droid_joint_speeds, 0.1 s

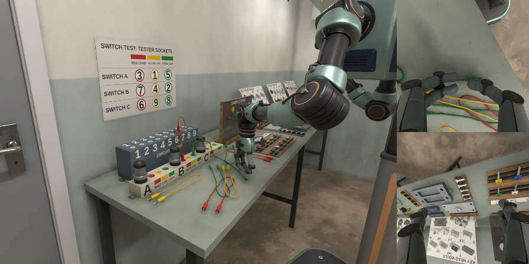R joints -3 11 138 1 -110 -92, 428 -293 223, 42 -15 -89, -6 98 -19, 126, tips 0 -75 146, 12 74 147, -12 74 147. L joints -31 43 117 36 -80 -1, 273 377 23, 0 0 -100, -94 34 0, 14, tips 0 16 130, 12 -15 131, -12 -15 131. Torso joints 822. Base. Camera -305 993 420, 79 -54 -28, -56 -83 1

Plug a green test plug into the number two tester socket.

[0.00, 0.00, 0.00, 0.00, 0.00, 0.00, 0.00, 0.000, 0.000, 0.000, 0.000, 0.000, 0.000, 0.000, 0.000, 0.000, -0.41, 0.49, 0.01, 0.23, 0.52, 0.35, 0.89, 0.000, 0.000, 0.000, 0.000, 0.000, 0.000, 0.000, 0.000, 0.000, 0.000, 0.000, 0.000, 0.00]
